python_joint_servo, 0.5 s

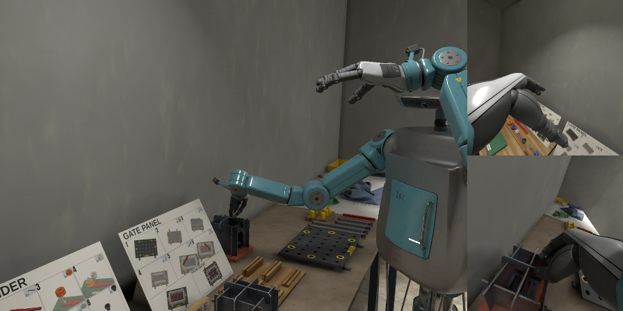R joints 50 13 11 58 -47 -104 116, 517 -541 178, 22 -35 -91, -74 -67 8, 17, tips 15 31 124, 21 63 126, 4 63 125. L joints 93 42 -28 121 60 -91 96, 459 149 671, 47 -73 -49, -88 -36 -30, 96, tips 15 12 123, 21 -106 124, 4 -106 125. Torso joints 381. Camera 915 992 686, -25 -95 -17, -97 25 1
right.servo_j([0.875, 0.230, 0.185, 1.009, -0.824, -1.813, 2.016])
right.gripper.move(0.017)
right.move_thumb(0.015, 0.031, 0.124)
right.move_index(0.021, 0.063, 0.126)
right.move_middle(0.004, 0.063, 0.125)
left.servo_j([1.624, 0.734, -0.494, 2.119, 1.050, -1.581, 1.683])
left.gripper.move(0.096)
left.move_thumb(0.015, 0.012, 0.123)
left.move_index(0.021, -0.106, 0.124)
left.move_middle(0.004, -0.106, 0.125)
torso.move(0.381)

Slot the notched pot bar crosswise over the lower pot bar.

right.servo_j([0.576, 0.211, 0.186, 1.657, -0.740, -1.846, 1.746])
right.gripper.move(0.018)
right.move_middle(0.004, 0.062, 0.125)
